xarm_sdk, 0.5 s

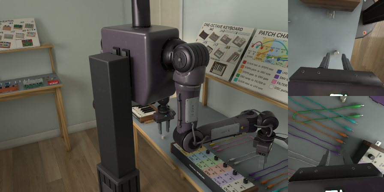R 392 -380 87, 3 -1 -100, -97 -25 -3, 38. L 333 173 51, 0 0 -100, -97 26 0, 38. Base. Camera -609 -791 804, 60 71 -37, 76 -65 -4
right.set_servo_cartesian([392.4, -380.0, 87.2, -178.3, -1.1, -75.4])
right.set_gripper_position(296)
left.set_servo_cartesian([332.6, 173.1, 51.3, -179.8, 0.1, -105.0])
left.set_gripper_position(291)
base.move(0.0, 0.0, 0.0)

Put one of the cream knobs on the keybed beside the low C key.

right.set_servo_cartesian([398.1, -507.9, 60.6, -179.3, -0.6, -74.8])
left.set_servo_cartesian([332.1, 173.7, 37.2, -179.9, 0.1, -104.5])
base.move(0.1, 0.1, 0.0)
